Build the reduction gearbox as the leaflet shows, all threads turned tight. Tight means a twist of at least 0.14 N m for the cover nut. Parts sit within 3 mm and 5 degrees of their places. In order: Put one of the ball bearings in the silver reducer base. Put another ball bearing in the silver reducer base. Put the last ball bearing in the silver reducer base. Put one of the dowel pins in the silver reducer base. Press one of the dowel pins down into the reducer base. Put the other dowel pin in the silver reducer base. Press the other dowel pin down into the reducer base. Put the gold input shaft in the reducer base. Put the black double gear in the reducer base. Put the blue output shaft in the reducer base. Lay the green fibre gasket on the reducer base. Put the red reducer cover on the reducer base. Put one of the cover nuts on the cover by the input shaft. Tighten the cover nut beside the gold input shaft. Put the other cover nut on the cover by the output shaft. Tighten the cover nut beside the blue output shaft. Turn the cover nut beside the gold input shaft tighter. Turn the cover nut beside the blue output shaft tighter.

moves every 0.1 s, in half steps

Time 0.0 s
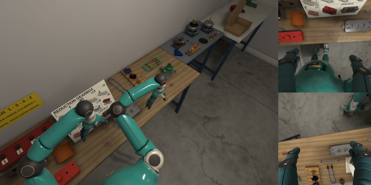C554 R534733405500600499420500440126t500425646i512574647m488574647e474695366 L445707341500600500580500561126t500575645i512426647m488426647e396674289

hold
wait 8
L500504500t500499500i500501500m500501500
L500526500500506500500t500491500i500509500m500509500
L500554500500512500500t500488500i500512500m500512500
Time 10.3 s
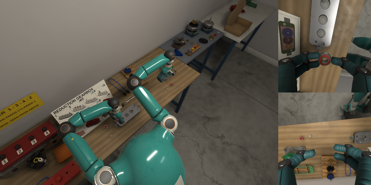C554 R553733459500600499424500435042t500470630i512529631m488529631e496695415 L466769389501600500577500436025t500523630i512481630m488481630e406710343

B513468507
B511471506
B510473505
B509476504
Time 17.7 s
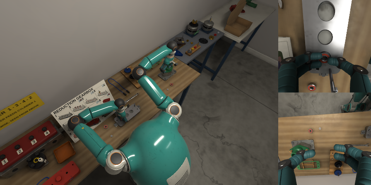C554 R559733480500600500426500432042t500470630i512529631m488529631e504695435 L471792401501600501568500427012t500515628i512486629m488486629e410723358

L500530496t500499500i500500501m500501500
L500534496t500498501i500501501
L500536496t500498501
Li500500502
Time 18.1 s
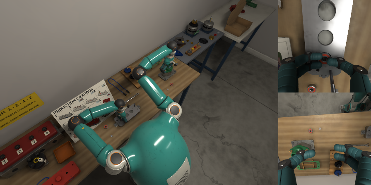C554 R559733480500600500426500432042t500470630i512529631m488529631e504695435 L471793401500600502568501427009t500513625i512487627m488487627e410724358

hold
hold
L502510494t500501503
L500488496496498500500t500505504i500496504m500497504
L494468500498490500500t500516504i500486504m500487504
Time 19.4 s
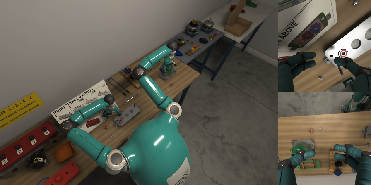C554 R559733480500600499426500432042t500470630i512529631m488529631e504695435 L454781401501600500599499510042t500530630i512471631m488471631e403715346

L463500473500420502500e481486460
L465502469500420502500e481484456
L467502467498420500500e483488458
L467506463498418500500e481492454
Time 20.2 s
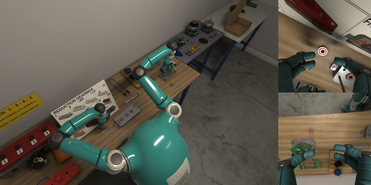C554 R559733480500600499426500432042t500470630i512529631m488529631e504695435 L441787386501600500534499594042t500530629i512471631m488471631e396714328

L496532494500486500500
L500520500
L500508500
hold
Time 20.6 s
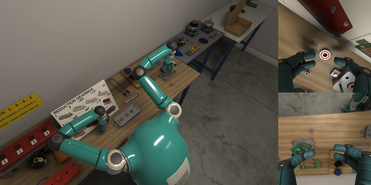C554 R559733480500600499426500432042t500470630i512529631m488529631e504695435 L440791385501600500528499596042t500530629i512471631m488471631e395716327

hold
L502516502498500502500
L502532504
L502536504
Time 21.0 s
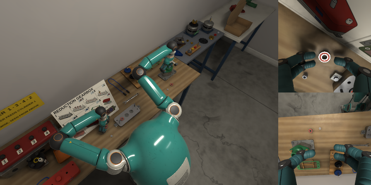C554 R559733480500600499426500432042t500470630i512529631m488529631e504695435 L440795386500600500528500596042t500530629i512471631m488471631e395718329

L502528500
L500516500
hold
L500504500500498500500t500495500i500504500m500504500
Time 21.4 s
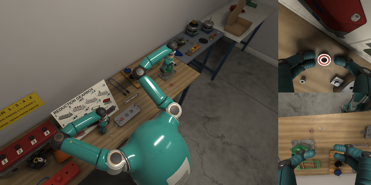C554 R559733480500600500426500432042t500470630i512529631m488529631e504695435 L440798386500600500528500596042t500530629i512471630m488471630e395720330

Li500505500m500505500
Lt500495500
Li500505500m500505500
Li500504500m500505500
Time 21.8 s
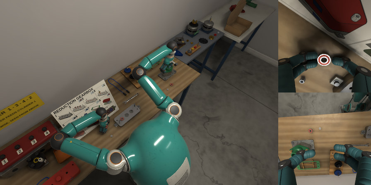C554 R559733480500600499426500432042t500470630i512529631m488529631e504695435 L440798386500600500527500596031t500525629i512477630m488477630e395720330

Lt500498501i500504501
Lt500497501i500504501m500504501
Li500504501m500504501
Lt500501500i500500501m500505500
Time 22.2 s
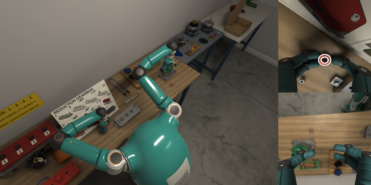C554 R559733480500600499426500432042t500470630i512529631m488529631e504695435 L440798386500600500527500596026t500524630i512480631m488481631e395720330

Lt500500499i500501500m500501500
Lt500498499i500502499m500501499
Lt500496499
Lt500495499i500503499m500502499
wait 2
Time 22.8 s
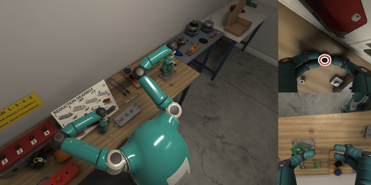C554 R559733480500600499426500432042t500470630i512529631m488529631e504695435 L440798386500600500527500596025t500523629i512481630m488482630e395720330

L500484500
L500462500500498500500
L502438506500488500500e506460496
L506424514500478500500
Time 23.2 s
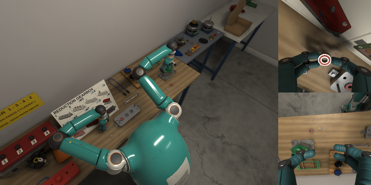C554 R559733480500600499426500432042t500470630i512529631m488529631e504695435 L440791386500600500524500597025t500523629i512480630m488482630e396716329

L519428530500470500500
L529444541500464500500
L537464549500462502500
L541478549500460502500
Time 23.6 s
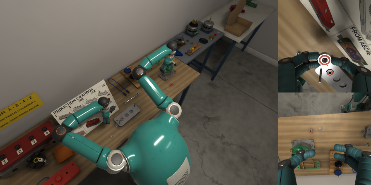C554 R559733480500600499426500432042t500470630i512529631m488529631e504695435 L447778395499600500495500600025t500523629i512480630m488482630e400709337

L543488549500460500500
L543494545500462500500
L545500543500462500500e535492553
L549502541500462500500e539492553
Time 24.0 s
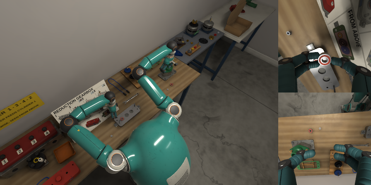C554 R559733480500600500426500432042t500470630i512529631m488529631e504695435 L457777405500600499467500594025t500523629i512480630m488482630e407708349

L553504537500462500500e541492551
L559510531502462500500
L566514525502462500500
L574524515500462500500
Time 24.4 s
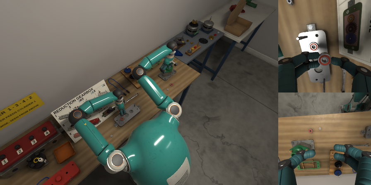C554 R559734480500600499426500432042t500470630i512529631m488529631e504695435 L468779411500600500445500583025t500523629i512480630m488482630e416707360

L568530501500468500500
L556536487500476500500
L532536485
L510530494502496500500
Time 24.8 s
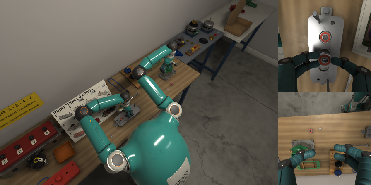C554 R559733480500600499426500432042t500470630i512529631m488529631e504695434 L480787410500600499431500572025t500523629i512480630m488481630e423709366

L500520498
hold
hold
hold
L502506502
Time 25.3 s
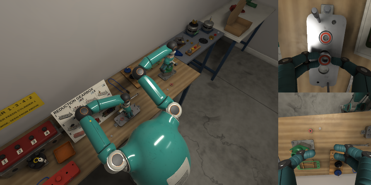C554 R559733480500600499426500432042t500470630i512529631m488529631e504695434 L480789409500600500430500572025t500523629i512480630m488482630e422710367

L504514504500500498500
L504512504
hold
L500500500
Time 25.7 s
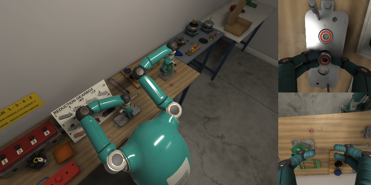C554 R559733480500600499426500432042t500470630i512529631m488529631e504695435 L480791410500600500430500572025t500523629i512480630m488482630e423712367

hold
hold
L500506500
L500512498
L500512498
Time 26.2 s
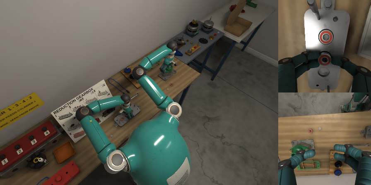C554 R559733480500600499426500432042t500470630i512529631m488529631e504695435 L480792410500600500430500572025t500523629i512480630m488482630e423713367

L500510500t500498499
L500506500t500499500i500501500m500501500
Lt500501500i500499500m500499500
Lt500502500i500497500m500497500
Lt500503500i500496500m500496500
hold
